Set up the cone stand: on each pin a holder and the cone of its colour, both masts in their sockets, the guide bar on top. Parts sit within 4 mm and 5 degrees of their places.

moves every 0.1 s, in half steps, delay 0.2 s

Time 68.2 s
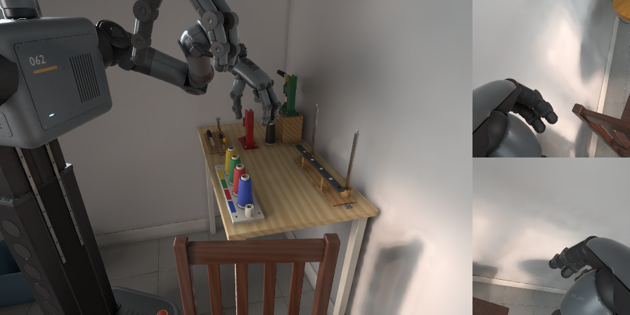C528 R484513342500600500597500474096t517487622i529606623m506607625r482607621e388495299 L509559419500600500415500553060t517492624i527415625m506415625r487460566e462557507

R502498506 L502500504 B500500483
L502500506
L502500508
hold
R500500500
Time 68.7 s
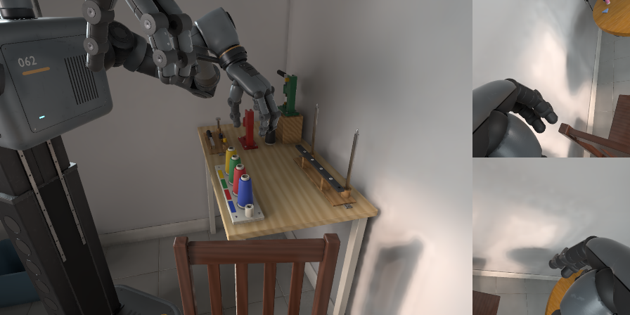C528 R474513330500600500593500464096t517487622i529606623m506607625r482607621e375495298 L508559405500600500422500562060t517492624i527415625m506415625r487460566e471557496

hold
hold
hold
hold
L521504517500498500500t500497500i500503500m500502500
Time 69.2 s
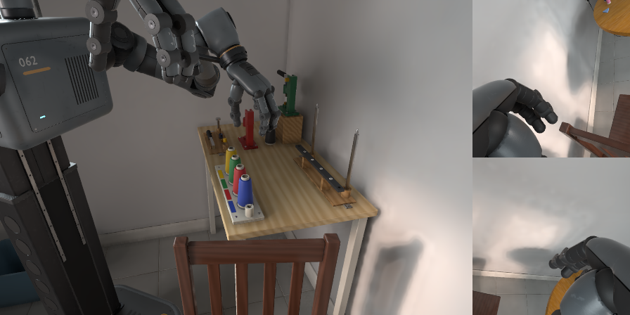C528 R474513331500600500593500464096t517487622i529606623m506607625r482607621e375495298 L508559405500600500421500562060t517492624i527415625m506415625r487460566e470557497

L544506532500494500500t500492500i499508500m500508500
L564508545500490500500t500497500i500504500m500505500
L579512554500486500500t500494500i500502500r500500499
L585514560500484500500t500499500i500502500m500502500r500500501
L583512560500484498500t500496500i500505500m500505500
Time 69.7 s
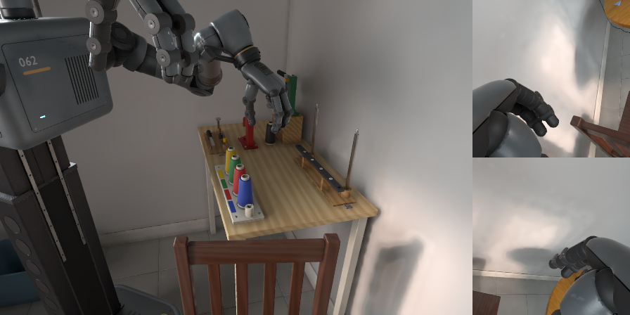C528 R474513331500600500593500464096t517487622i529606623m506607625r482607621e375495298 L516560411500600500419500559050t517487624i526421625m506420625r487460566e469556500

L581512560500484498500t500496500r500500501
L581512558500482500500t500496500i500505500m500505500
L583512558500480500500t500496500
L585512560500480498500t500495499i500503500m500503499r500500499
L583512558502480498500t500499500i500501500m500501500
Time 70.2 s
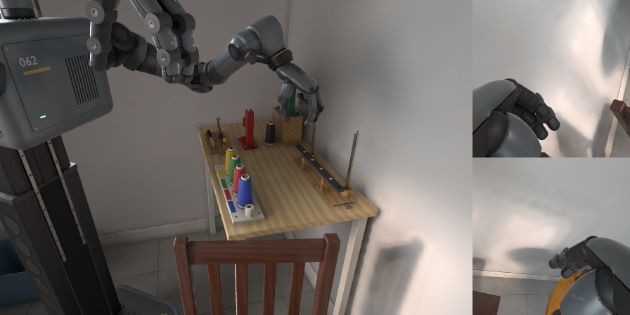C528 R474513331500600500593500464096t517487622i529606623m506607625r482607621e375495298 L539564428500600500411500545040t517482624i526425625m506425625r487460567e468554505

L583512558502480498500t500499500
L581512558500480498500i500499500m500499500
L581514558500482498500
L583516558500482498500
L583518558500482498500
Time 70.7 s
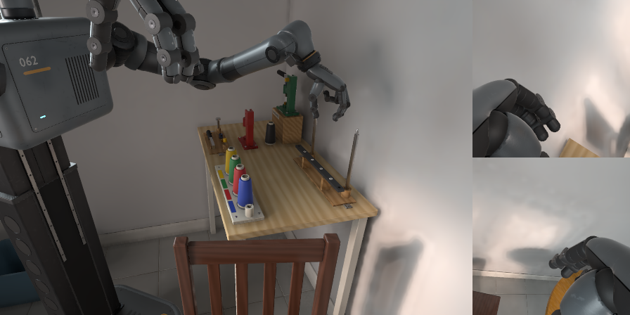C528 R474513331500600500593500464096t517487622i529606623m506607625r482607621e375495298 L563567446500600500404500526036t517479623i526427625m506427624r487460566e471551503

L581522556502484498500
L581526556502484498500
L579530552500486498500
L570536546500488498500
L552538533
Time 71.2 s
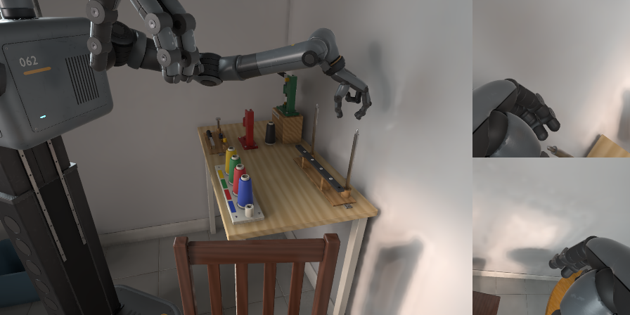C528 R474513331500600500593500464096t517487622i529606623m506607625r482607621e375495298 L585574462500600500401500511036t517479624i526427625m506427624r487460566e477546494

L529536519502496498500
L512522507
hold
L500500500
L500500500
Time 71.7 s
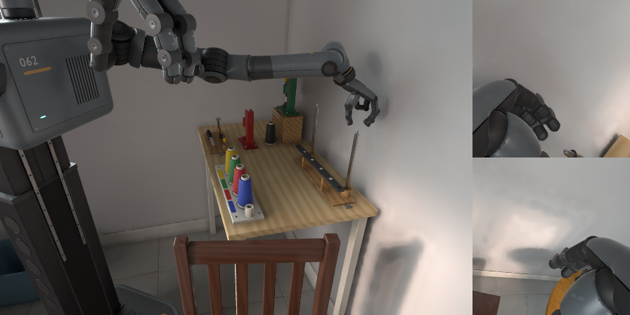C528 R474513331500600500593500464096t517487622i529606623m506607625r482607621e375495298 L595582469500600500400500506036t517479624i526427625m506427624r487460566e482541483

hold
L500502498t500497500i500503500m500502500
L500518496t500495500i500505500m500504500
L498536494m500504500
L498550496t500496500i500505500m500504500
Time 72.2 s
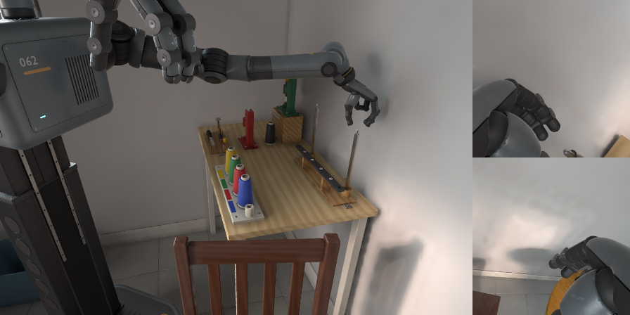C528 R474513331500600500593500464096t517487622i529606623m506607625r482607621e375495298 L595583469500600500400500506034t517478624i526428625m506428624r487460566e482541483

L500556498t500496500i500505500m500504500
L500548500t500496500i500505500m500504500
L500536500t500496500i500505500m500504500
L500520500t500496500i500505500m500504500
Lt500496500i500505500m500504500
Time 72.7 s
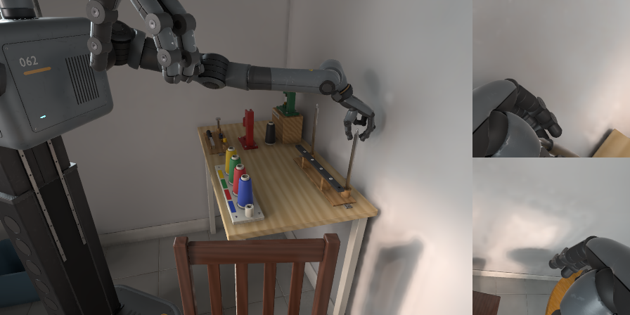C528 R474513331500600500593500464096t517487622i529606623m506607625r482607621e375495298 L595595468500600500400500506020t517472624i525436625m506434624r487460566e481545480

Lt500496500i500505500m500504500
Lt500496500i500505500m500505500
Lt500496500i500505500m500505500
Lt500495500i499506500m500505500
Lt500497499i500502499m500501499
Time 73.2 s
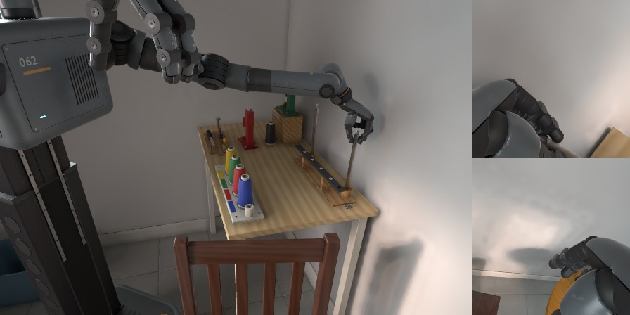C528 R474513331500600500593500464096t517487622i529606623m506607625r482607621e375495298 L595597468500600500400500506008t517467624i524443625m506440624r487460566e481545479

L500498500t501488495i500505497m500504497r500500498
L500494500t502479491i499509495m500508495r500500497
L500476500t502478491i499510496m500510495
L498458500i499510496r500500497
L496446500m500511495r500500497
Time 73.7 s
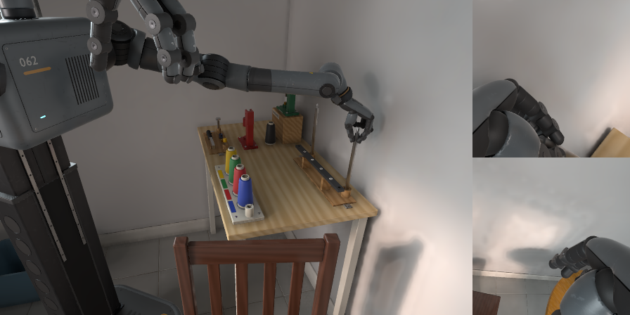C528 R474513331500600500593500464096t517487622i529606623m506607625r482607621e375495298 L595597468500600500400500506004t517464623i524445624m506442624r487460565e481545479

L492444498500502500500
L478442493500506500500r500500497e490498547
L455446486500510500500
L429456480498516502500
L408464473498522502500r500499498
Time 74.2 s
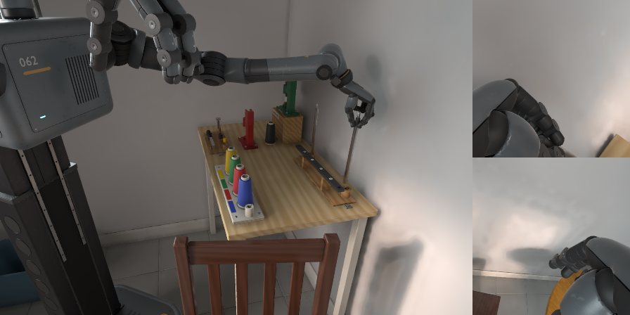C528 R475513331500600500593500464096t517487622i529606623m506607625r482607621e375495298 L592582467501600501400501509002t517463622i524446624m506441624r487459560e480544486

L396474469498528500500
L394484469498532500500
L394490469500534502500r500499499
L394494467500536502500
L396498467498538500500
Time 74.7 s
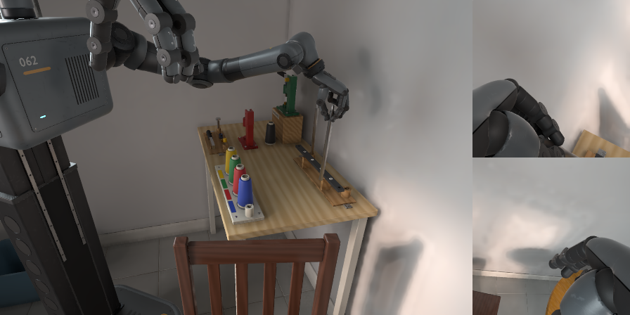C528 R474513331500600500593500464096t517487622i529606623m506607625r482607621e375495298 L567574459502600500405502532002t517463622i524446624m506441624r487459558e468551507

L396500467498538500500
L396502469498536502500
L394504469498536502500
L396506467498534500500
L398510467498532500500
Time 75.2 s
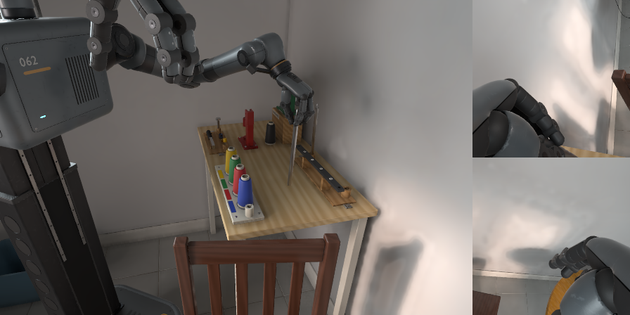C528 R474513331500600500593500464096t517487622i529606623m506607625r482607621e375495298 L539574450503600499421503562002t517463622i524447624m506441624r487458557e455554520

L404516471498528502500
L413522474500522502500
L435524479500516500500
L455526484498510500500
L474526491498506502500
